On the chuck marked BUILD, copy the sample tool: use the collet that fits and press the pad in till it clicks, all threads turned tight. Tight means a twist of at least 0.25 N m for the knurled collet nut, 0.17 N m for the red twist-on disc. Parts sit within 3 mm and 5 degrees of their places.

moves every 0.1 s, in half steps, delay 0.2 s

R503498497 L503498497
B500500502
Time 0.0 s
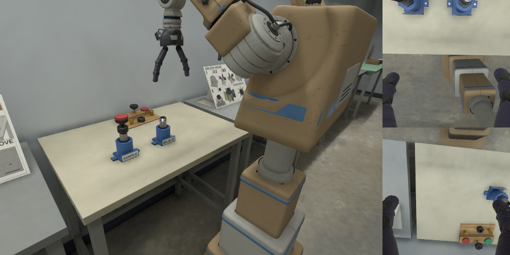C527 R539530502500600500434500425126t500426646i500574647e596454503 L481541435500600500566500575126t500575646i500426647e479460380

B500500507
B500500514
R501498499 L501498499 B499500521
B499499528
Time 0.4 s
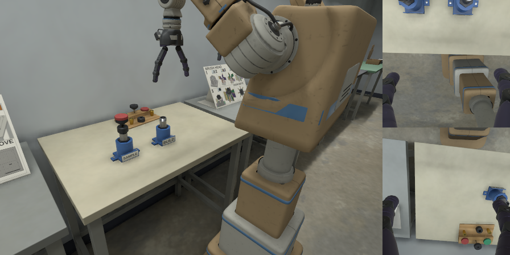C527 R538530501500600500435500424126t500426646i500574647e595454503 L480541434500600500565500576126t500575646i500426647e480460380

B499499536
B499499543
B498499548
B498499555
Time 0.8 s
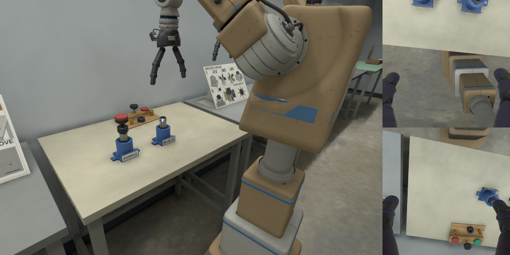C527 R530530497500600500441500419126t500426646i500574647e588454504 L479541426500600500559500581126t500575646i500426647e482460372

B498499560
B498499566
B498499571
B498499574
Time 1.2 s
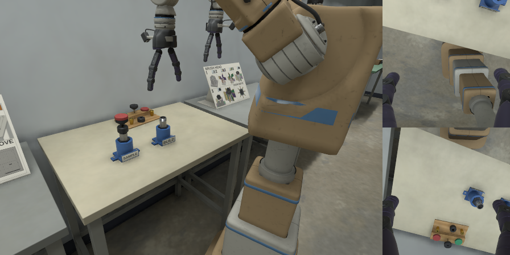C527 R517530488500600500455500411126t500426646i500574647e574454504 L478541409500600500545500589126t500575646i500426647e490460358

B498499577
B498499582
B498498586
B497498586
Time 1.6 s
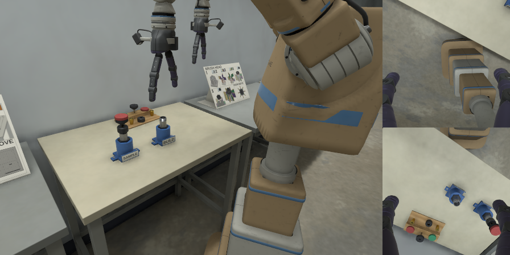C527 R502530473500600500475500403126t500426646i500574647e555454500 L481541387500600500525500597126t500575646i500426647e503460340

B497499589
B497499591
B498498591
B497498590
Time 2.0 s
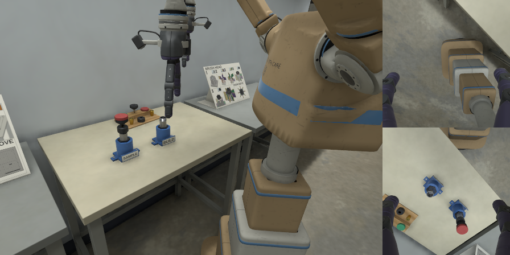C527 R490530452500600500500500400126t500426646i500574647e534454491 L491541363500600500500500600126t500575646i500426647e523460323

B497498588
B497499586
B498499586
B498499583
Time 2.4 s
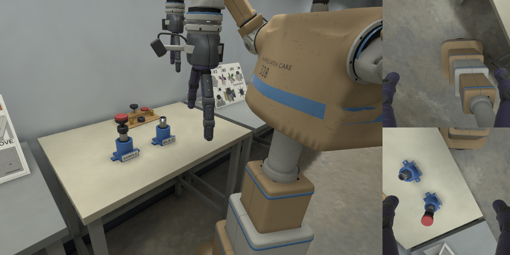C527 R483530427500600500525500403126t500426646i500574647e516454477 L506541342500600500475500597126t500575646i500426647e548460312

B498498580
B498498576
B498499571
B498499566
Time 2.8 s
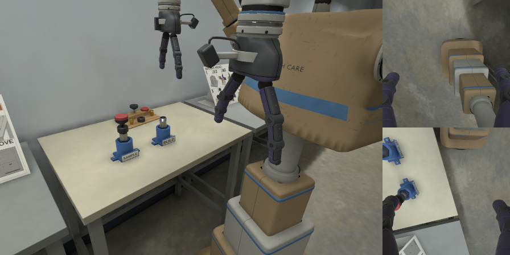C527 R482530404500600500547500412126t500426646i500574647e502454460 L524541326500600500453500588126t500575646i500426647e573460307

B498499561
B498499556
B498499550
B499499544
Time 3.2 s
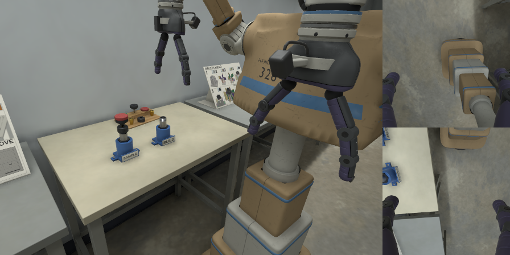C527 R485530386500600500563500422126t500426646i500574647e494454444 L541541318500600500437500578126t500575646i500426647e593460307

B499499537
B499500530
B499500522
B500500515
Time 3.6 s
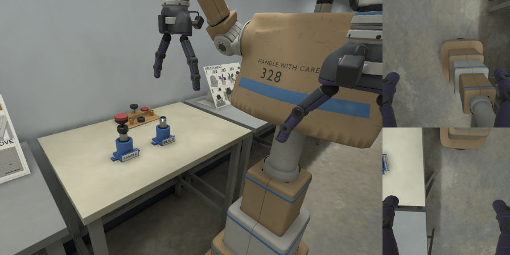C527 R489530375500600500572500430126t500426646i500574647e491454433 L553541314500600500428500570126t500575646i500426647e606460310

B500500508
hold
hold
hold
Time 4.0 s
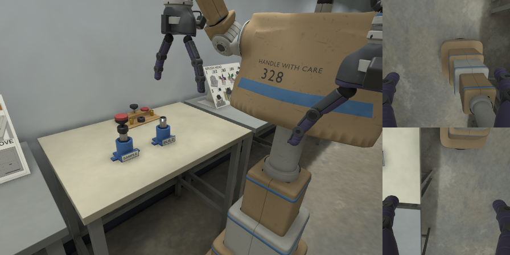C527 R491530371500600500574500433126t500426646i500574647e490454428 L557541312500600500426500567126t500575646i500426647e611460311

R503504503e488520489 L503504503e493516493
R501518501e470552479 L501518501e491542483
R501532501e468570478 L501532501e487564476
R500536503e484560485 L501536501e487572476
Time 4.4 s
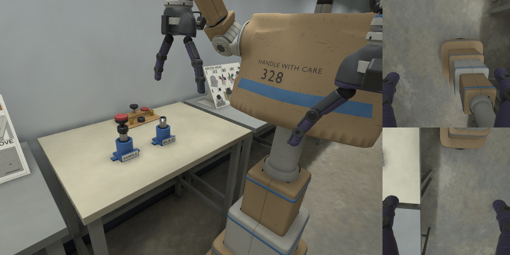C527 R491531371500600500574500433126t500426646i500574647e489455428 L557542313500600500426500567126t500575646i500426647e611461310

R503526503e498536493 L503526503e490556485
R504512504
hold
L501498504
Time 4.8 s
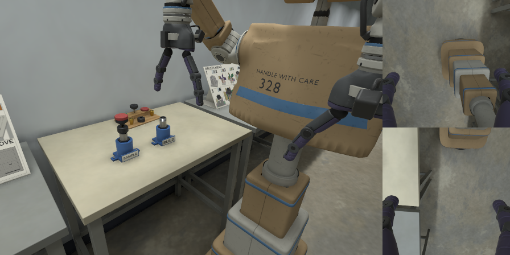C527 R490537371500600500574500433126t500426646i500574647e485466426 L556548312500600500426500567126t500575646i500426647e610474306

hold
hold
hold
R503500503500500497500
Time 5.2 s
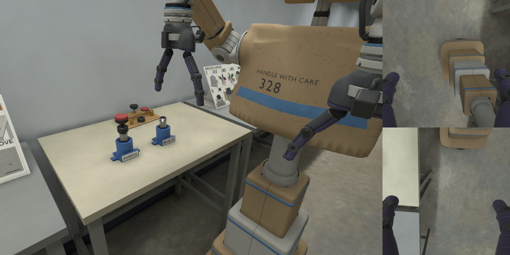C527 R491538371500600500574500433126t500426646i500574647e485467426 L556548313500600500426500567126t500575646i500426647e609474306

R504508501498498493500
R504518499498494484500
R504528496495492476500
R504536496492490468500 L501498501
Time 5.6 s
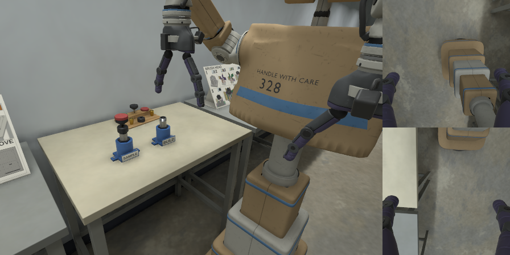C527 R491539371503600500575497434126t500426646i500574647e484467426 L557548313500600500426500567126t500575646i500426647e609474306

R504544496489490462500
R503550497486490456500
R499556499482492452500
R492562503476494450500
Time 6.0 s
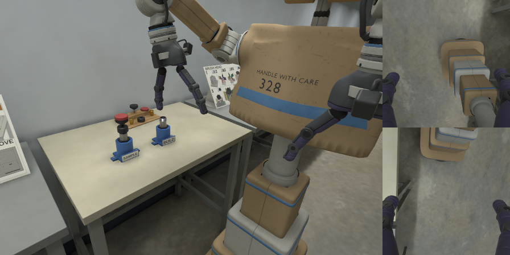C527 R492547369527596496576476440126t500426646i500574647e475476428 L556548313500600500426500567126t500575646i500426647e610474306

R485568510472498448500
R473572519468504450500
R464578532464510454500e459622583
R451586548462518461500
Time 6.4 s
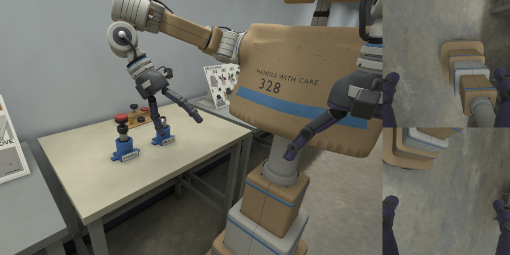C527 R491560370559579483563441449126t500426646i500574647e462494436 L556548313500600500426500567126t500575646i500426647e610474306

R440592568463524470500
R434598592466530478500
R431598617469534489500
R431598644473536502500
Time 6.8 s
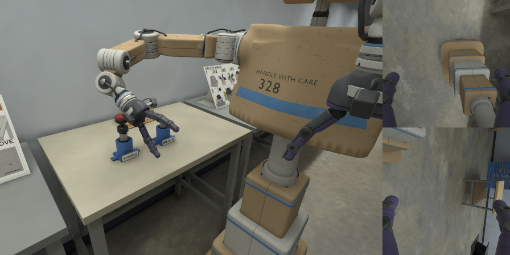C527 R480578380573553457539416462126t500426646i500574647e456517456 L556548313500600500426500567126t500575646i500426647e610474306

R434588667480536515500
R439576691488534524500
R444558708498528531500
R444550732499526530500
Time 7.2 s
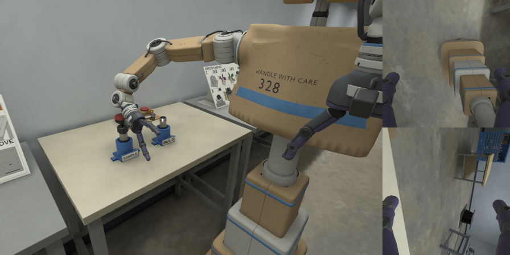C527 R466596405560545434532411468126t500425646i500574647e463527483 L556548313500600500426500567126t500575646i500426647e610474306

R449524729515522534500e554444571
R442506725532522539500e545426549
R402490720552532544500e529424522
R384484719564546534500e514444505
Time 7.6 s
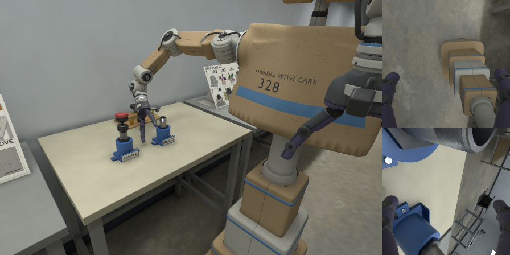C527 R452606456530565430550427453126t500425646i500574647e476518504 L556548313500600500426500567126t500575646i500426647e609474306

R419484719565558510500e504462496
R478486707558564489500e503472494
R515478686551562482500e498478493
R526466664545556485500e497480492
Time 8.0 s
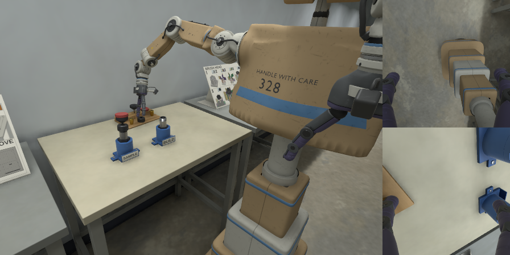C527 R433604502499592460538463415126t500425646i500574647e480505506 L556548313500600500426500567126t500575646i500426647e610474306

R524460637541548489500e493482487
R520462606532538492500
R513466576524528495500
R511474552517520497500
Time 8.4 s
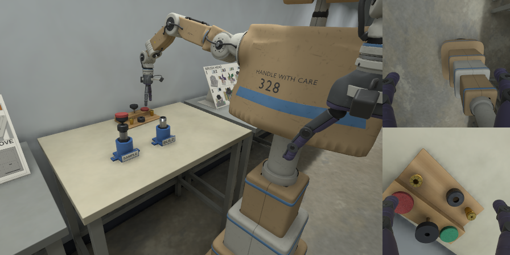C527 R436598534499599489502489401126t500425646i500574647e480501505 L556548313500600500426500567126t500575646i500426647e610475306

R508484527510510498500
R506492511506504500500
hold
hold
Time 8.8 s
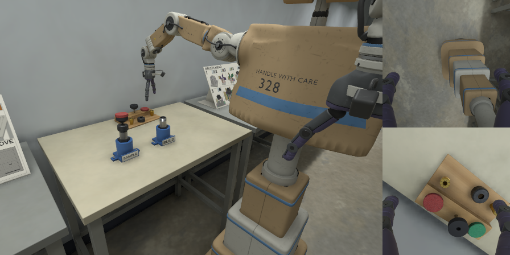C527 R437594544500600499490499401126t500425646i500574647e480499504 L556548313500600500426500567126t500575646i500426647e610474306

hold
hold
R504496499
R506494497
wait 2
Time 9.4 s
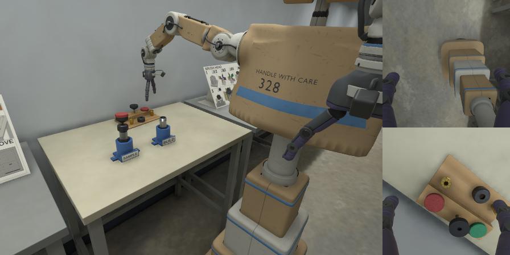C527 R437594544500600500490500401126t500425646i500574647e480499504 L556548313500600500426500567126t500575646i500426647e610474306

hold
R504512501t500508500i500492500
R504526501t500512500i500488500
R504534499t500511500i500489500
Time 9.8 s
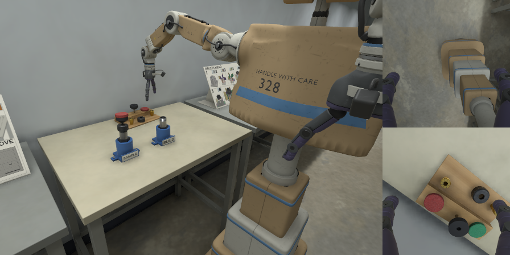C527 R437593544500600500490500401126t500425646i500574647e480498504 L556548313500600500426500567126t500575646i500426647e610474306

R501534499t500509499i500490499
R503534500t500507500i500489500
R503534500t500505500i500489500
R504532499t500505500i500488500
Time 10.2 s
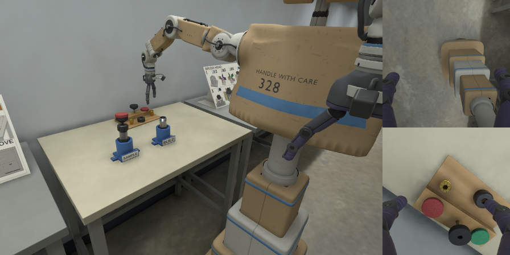C527 R437600544500600500490500401106t500439646i500561647e479503505 L556548313500600500426500567126t500575646i500426647e610474306

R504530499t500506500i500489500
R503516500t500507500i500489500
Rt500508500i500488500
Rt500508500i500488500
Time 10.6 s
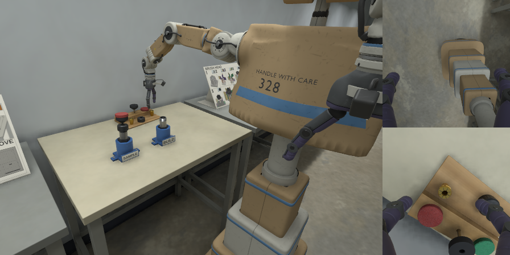C527 R438607544500600500490500401084t500446646i500547647e478509505 L556548313500600500426500567126t500575646i500426647e610474306

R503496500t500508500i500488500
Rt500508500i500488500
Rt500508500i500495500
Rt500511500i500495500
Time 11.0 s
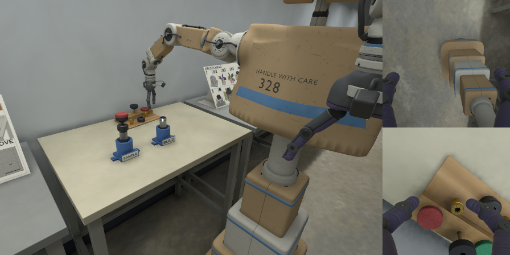C527 R437608544500600500490500401062t500456646i500534647e478510505 L556548313500600500426500567126t500575646i500426647e610474306

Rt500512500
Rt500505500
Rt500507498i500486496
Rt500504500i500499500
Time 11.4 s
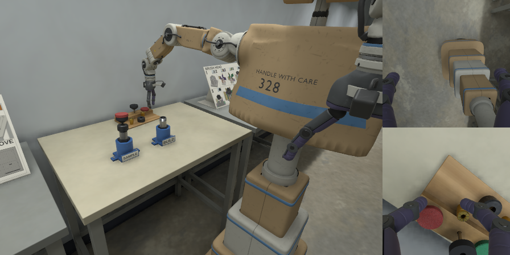C527 R437608544500600500490500401042t500468646i500526647e478510505 L556548313500600500426500567126t500575646i500426647e610474306

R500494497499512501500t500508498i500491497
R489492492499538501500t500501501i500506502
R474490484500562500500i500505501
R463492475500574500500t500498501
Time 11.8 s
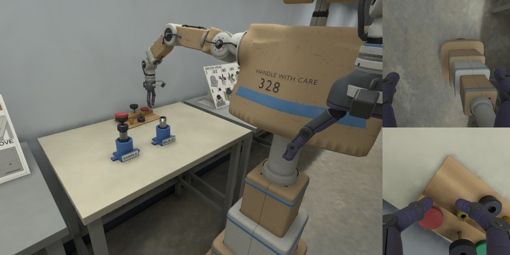C527 R437608544500600500487500401029t500475645i500520646e478510505 L556548313500600500426500567126t500575646i500426647e610474306

R460494472500568500500
R466496478500546500500
R476498482500528500500
R486498486500514500500
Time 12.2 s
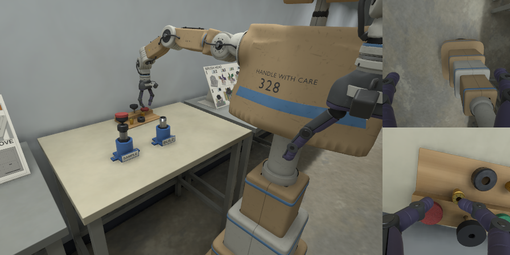C527 R429607539500600500444500417034t500474646i500525646e475514503 L556548313500600500426500567126t500575646i500426647e610474306

R494496492499506501500
hold
hold
hold
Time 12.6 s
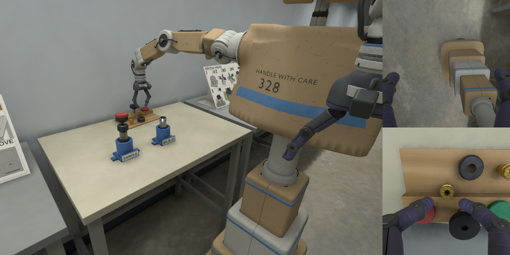C527 R425607537500600500433500426034t500474646i500525646e472517500 L556548313500600500426500567126t500575646i500426647e610474306

hold
R506508497501500501500
R506520497
R507528498
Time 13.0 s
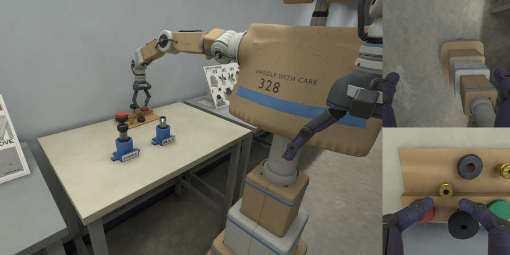C527 R425607537500600499433499426034t500474646i500525646e472518500 L556548313500600500426500567126t500575646i500426647e610474306

R508526500501500499500
R507520498 Le496500501
R506508497
hold
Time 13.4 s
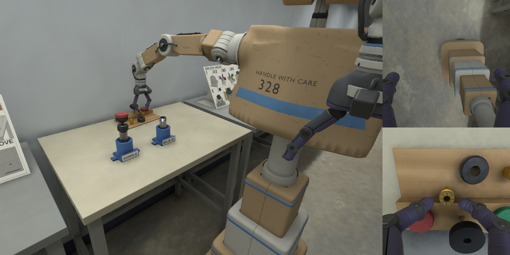C527 R425614537500600501433501426034t500474646i500525646e472521500 L556549313500600500426500567126t500575646i500426647e610475306

hold
hold
hold
hold
hold
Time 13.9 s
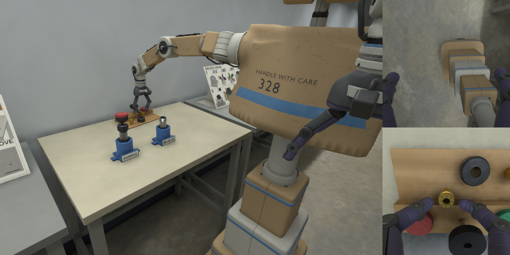C527 R425615537500600501433501426034t500474646i500525646e472523499 L556548313500600500426500567126t500575646i500426647e610475306

R506500500 L503502500
R507508498 L504512501
R506512497e500516500 L504516501e494518500
R504508499e500514497 L503512500
hold
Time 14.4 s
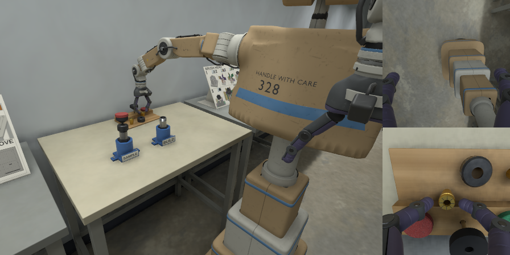C527 R426616537500600501433501426034t500474646i500525646e472524499 L556550313500600500426500567126t500575646i500426647e610476306

R504494499
hold
hold
Rt500502500i500498500
Rt500505500i500495500 L504498501
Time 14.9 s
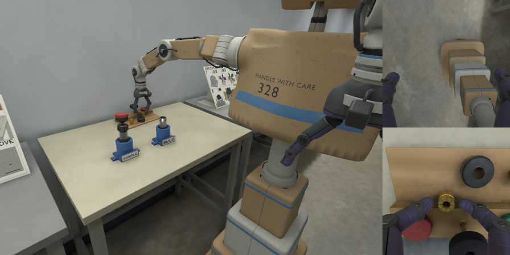C527 R425617537500600501433501426034t500474646i500525646e472526499 L556551313500600500426500567126t500575646i500426647e610478306

hold
Rt500505500i500495500
Rt500505500i500495500
Rt500505500i500495500
Rt500502500i500500501
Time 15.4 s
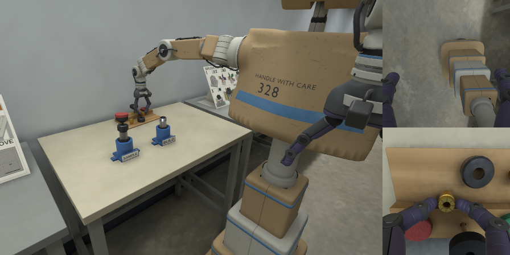C527 R425618537500600501433501426024t500479646i500520646e472526499 L556551313500600500426500567126t500575646i500426647e610478306

Rt500503499i500495498
Rt500506497i500490496
Rt500508496i500486494
Ri500487495
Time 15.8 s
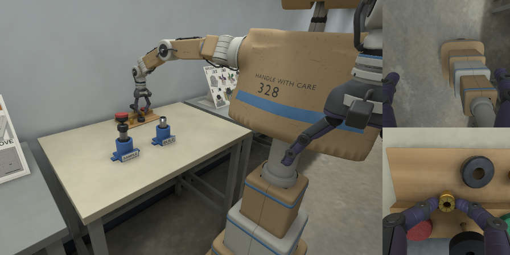C527 R425617537500600501433501426020t500482646i500519647e472526499 L556551313500600500426500567126t500575646i500426647e610478306

Rt500509497
hold
hold
R506486497
R506478497499500501500e500480500 Le493500502
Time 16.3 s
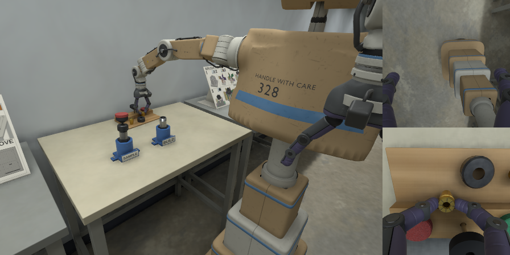C527 R425618537500600501433501426019t500482645i500518646e472526499 L556551313500600500426500567126t500575646i500426647e610478306

R506472497
R507468493499498501500
R514460486500494500500
R519452480500492500500e504426496
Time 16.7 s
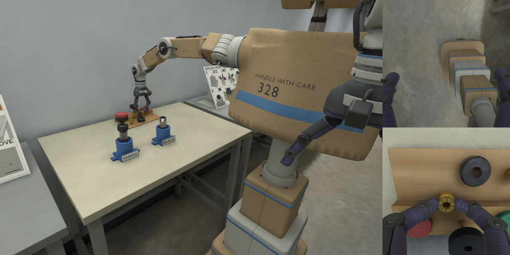C527 R425615536500600500433500426019t500483646i500518646e472523500 L556551313500600500426500567126t500575646i500426647e609478306

R526448475500490500500e508422497
R540446450500472500500
R555446423501450499500
R566444400501432499500
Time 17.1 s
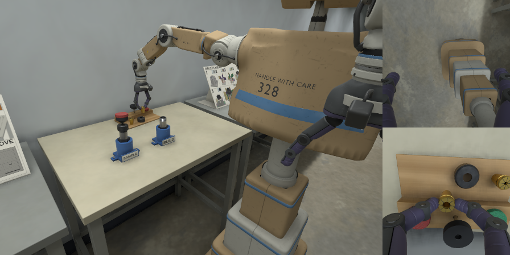C527 R427607532499600500437499422019t500483646i500518646e473509499 L556551313500600500426500567126t500575646i500426647e610478305

R572450391500422497500 L504498499
R571452386499414499500
R570454387497410497500
R569456391497410497500e515432420
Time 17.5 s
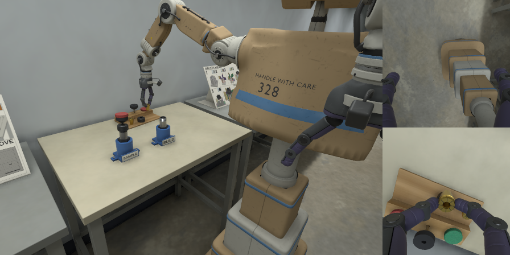C527 R440597515499600501474501403019t500483646i500518646e476485490 L556551313500600500426500567126t500575646i500426647e609478305

R569458391499410496500e527436432
R569466391500414497500e540446464
R567476393499418499500e548460502
R558488411499426499500e537478519
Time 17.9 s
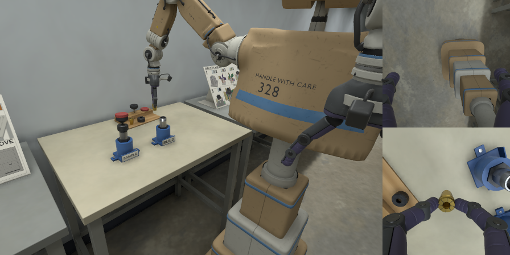C527 R452589495499600501529501404019t500483646i500518646e481469475 L556551313500600500426500567126t500575646i500426647e609477306

R545494433499434499500e520492517
R525496463500460497500e506500506
R511498483500484497500
R504498496
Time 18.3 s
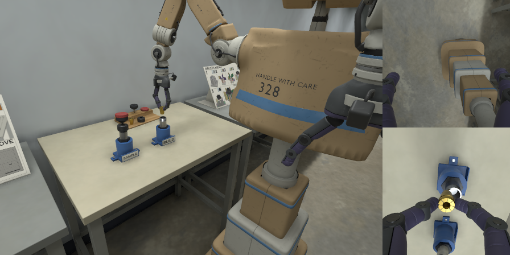C527 R465586474499600500578501438018t500483646i500518646e489463476 L556551313500600500426500567126t500575646i500426647e609477306

hold
R503496500499500501500
R503496500
R501502501
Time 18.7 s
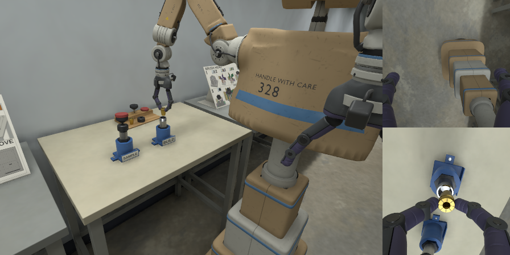C527 R466586472500600500583500444018t500483646i500518646e490463477 L556551313500600500426500567126t500575646i500426647e609478306

R500514503e486518520
R499524501e481530534
R500528503e481536540
R501526501e482534533
